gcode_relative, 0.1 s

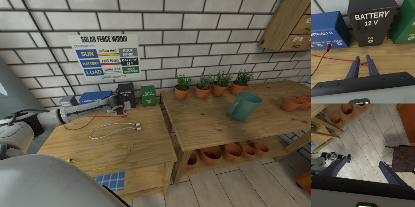R 340 -489 1122, 0 0 -100, 0 -100 0, 128. L 510 528 851, 44 46 -77, 71 -70 -1, 27. Base. Head 30 38. Camera 145 43 1354, 69 39 -61, 50 -87 0

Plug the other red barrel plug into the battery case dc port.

T2 G91 G1 X0.4 Y-0.8 Z0.4 A-0.6 B0.9 C-7.4 S26.8
